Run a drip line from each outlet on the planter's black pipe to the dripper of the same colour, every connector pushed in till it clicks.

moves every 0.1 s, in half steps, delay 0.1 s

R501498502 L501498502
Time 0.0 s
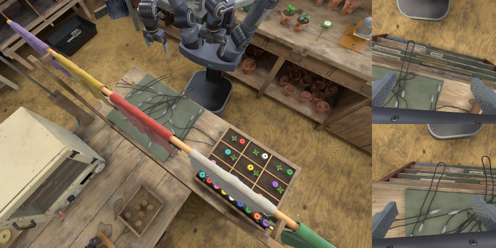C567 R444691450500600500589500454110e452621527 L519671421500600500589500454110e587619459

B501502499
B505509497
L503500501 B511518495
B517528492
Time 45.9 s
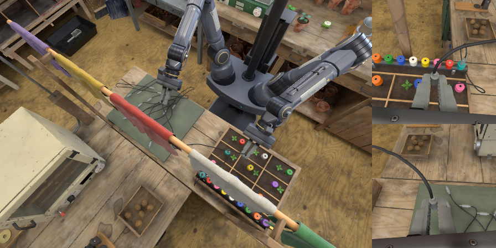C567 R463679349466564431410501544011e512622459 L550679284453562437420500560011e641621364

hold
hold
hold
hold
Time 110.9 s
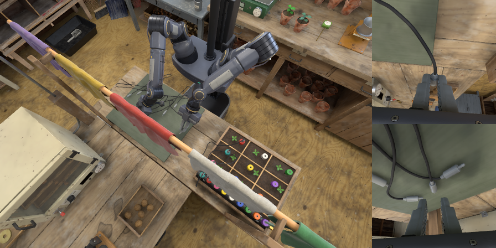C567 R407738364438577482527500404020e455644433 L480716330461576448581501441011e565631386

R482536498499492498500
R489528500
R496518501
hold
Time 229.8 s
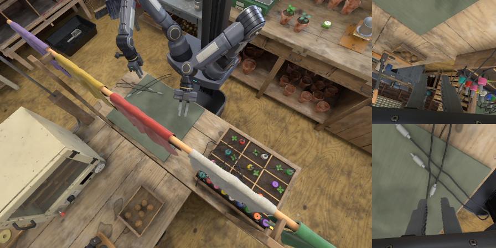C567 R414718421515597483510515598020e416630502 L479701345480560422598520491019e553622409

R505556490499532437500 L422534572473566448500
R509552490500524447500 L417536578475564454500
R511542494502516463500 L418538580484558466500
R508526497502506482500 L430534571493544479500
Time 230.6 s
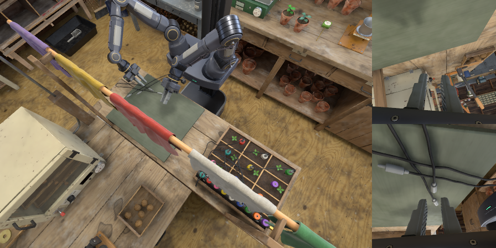C567 R415734419558577473542500591020e396649500 L451714372454556431565468431019e532626403

hold
hold
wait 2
R502498499 L506498498
R504498499 L508498497
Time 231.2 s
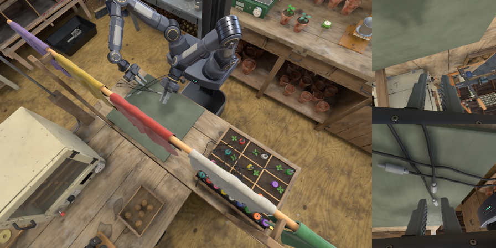C567 R415734419558577473541500591020e396649500 L451714372454556431565469431019e533626403

hold
hold
hold
R516514497500504500500
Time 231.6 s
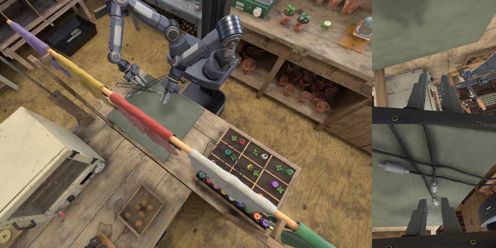C567 R416734418558577473541500591020e396649500 L451714372454556431565469431019e533625403

R530532489500510500500
R534538488500510500500
R528536490500508500500
R519532493500506500500
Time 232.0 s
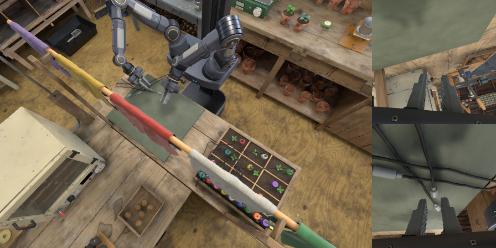C567 R421741416557577470547500588020e394651498 L451714372454556431565469431019e533625403

R511524496
R506512500
hold
hold
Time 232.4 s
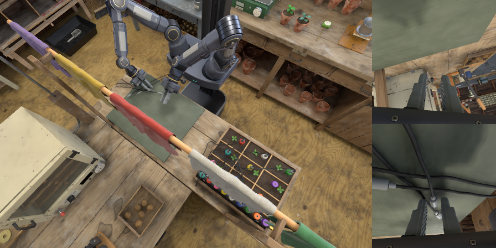C567 R423745415556577469548500588020e393653496 L451714372454556431565469431019e533625403

R501498502500500500480
hold
hold
hold
hold
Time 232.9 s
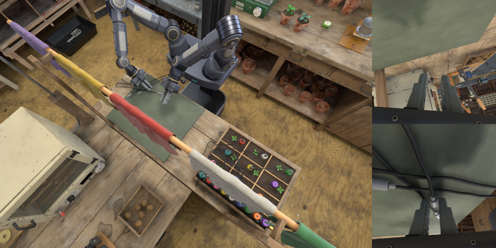C567 R423745416557577469548500588011e393653496 L451714372454556431565469431019e533625403

hold
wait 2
R497478497500502500500
R492454494500504500500
R484428491500508500500
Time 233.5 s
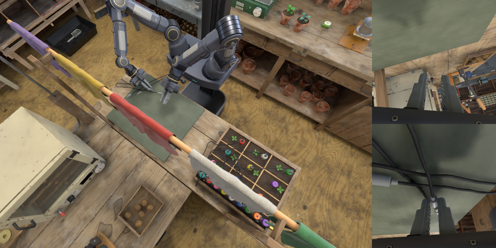C567 R422742415556577469549500587011e393652497 L451714372454556431565469431019e533625403

R478410485500514500500
R466406465500520500500
R458416447500526500500
R449432433500532500500
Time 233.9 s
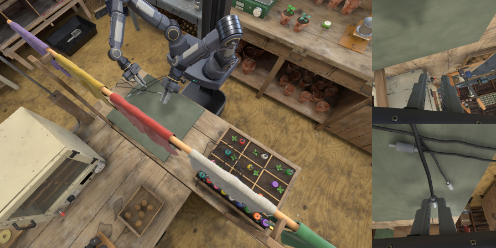C567 R416724410552577463559500581011e400644500 L452714372454556431565469431019e533625403

R441442423498538501500
R437466418498540501500
R434488415500540500500
R432514416500540500500
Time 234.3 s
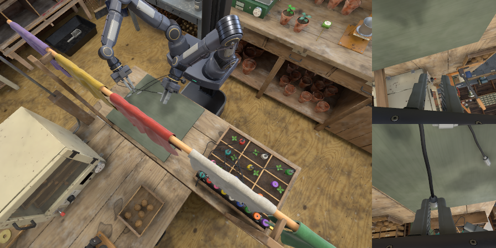C567 R403714394540577450578500562011e401642495 L451714372454556431565469431019e533625403

R436538421499538503500
R443558429499534503500
R449572435499530503500
R460582448498526501500
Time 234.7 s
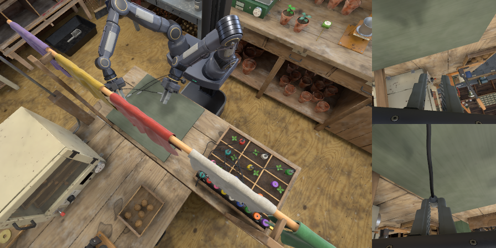C567 R389723377526577441592500540011e398648483 L451714372454556431565469431019e533625403

R471586459500520500500
R481576471501514502500
R489556481501508502500
R495540493
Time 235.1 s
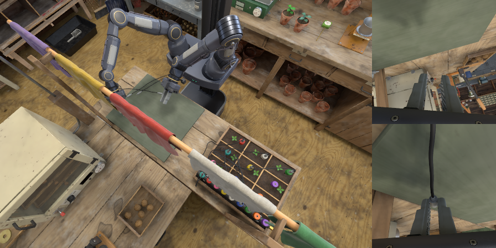C567 R383739369518577439596500528011e394658473 L451714371454556431565469431019e533625403

R499530498498502501510
R503516501498502501509
R503504501500500500500
hold
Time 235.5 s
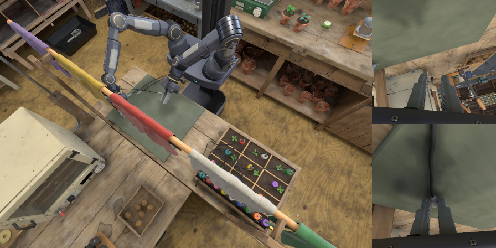C567 R383745368517576438596500527020e393662471 L451714372454556431565469431019e533625403

hold
R503498501
hold
hold
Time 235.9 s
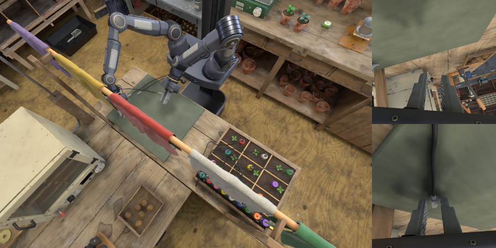C567 R383745368517577438596500527020e393662470 L451714372454556431565469431019e533625403

hold
hold
hold
hold
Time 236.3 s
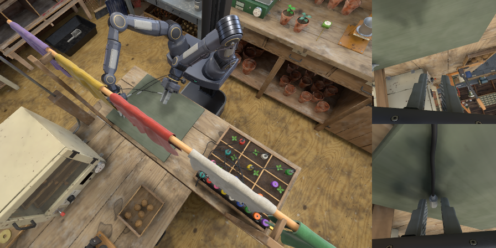C567 R383745368517577438596500527020e393662470 L451714372454556431565469431019e533625403

hold
hold
hold
R501488504
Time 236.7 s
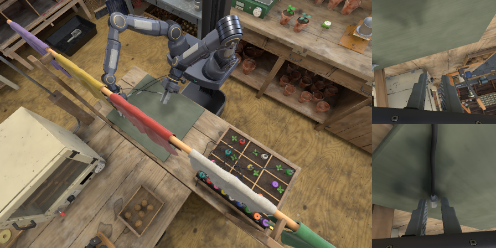C567 R383745368517577438596500527020e393662470 L451714372454556431565469431019e533625403

R503474509499500503500
R509448525496500506500
R513428542491504505500
R518420557477522500500
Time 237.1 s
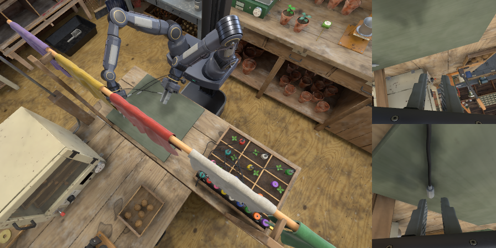C567 R384735373515575436597503526020e395654477 L451714371454556431565469431019e533625403

R523430566465542491500
R521450567464558487500
R517466560468566488500
R516482558478572491500
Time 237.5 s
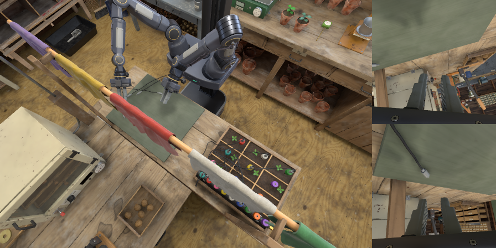C567 R388724386490557418599499487020e399645497 L451714372454556431565469431019e533625403

R513490561489574493500 L502500499
R511498560500570494500e559448469
R508508559511564494500e549460464
R507518555520556491500
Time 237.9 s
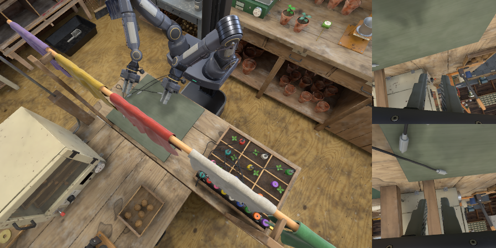C567 R390724399454557432580494441020e410634493 L451714371454556431565469431019e533626403

R508524548525548487500
R508530540526540484500
R507534532526532482500
R505532520518522485500
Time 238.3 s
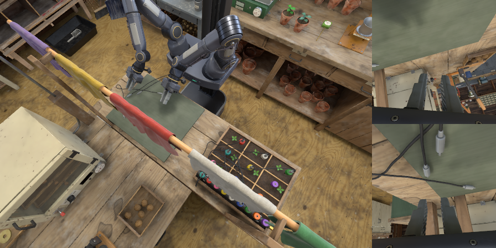C567 R391730407444572459559499419020e415632486 L451714371454556431565469431019e533625403

R501524510511512490500
R501512504
R501504502
hold
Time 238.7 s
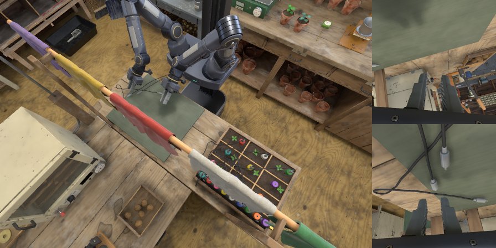C567 R391734408446577465554500416020e414633483 L451714371454556431565469431019e533625403

hold
R491518493500494500500
R480536486499488498500
R478546485499488498500
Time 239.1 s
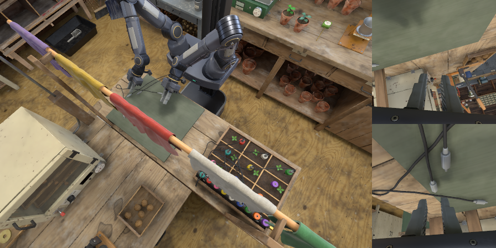C567 R389738407448577463558500418020e412635481 L452714371454556431565469431019e533625403

R481542488498490501500
R490534491
R497522497e480522490
R500510500500498500500e486514496
